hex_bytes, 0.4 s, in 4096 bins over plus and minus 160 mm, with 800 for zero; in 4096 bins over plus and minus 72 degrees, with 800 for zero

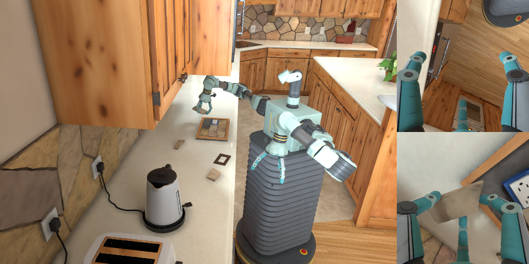R 30 805 2009, -22 96 15, 16 19 -97, 66, tips 0 -55 147, 35 22 146, -22 13 146. L 335 743 1124, -14 98 -12, 66 18 73, 142, tips 0 82 147, 71 -41 147, -71 -41 147. Base. Camera 891, 0 44 90, 100 -1 0

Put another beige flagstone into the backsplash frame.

8E39858047C98E1C4AA41800800800800800800800800800800800800800800800000800800800800800800800800800800800800
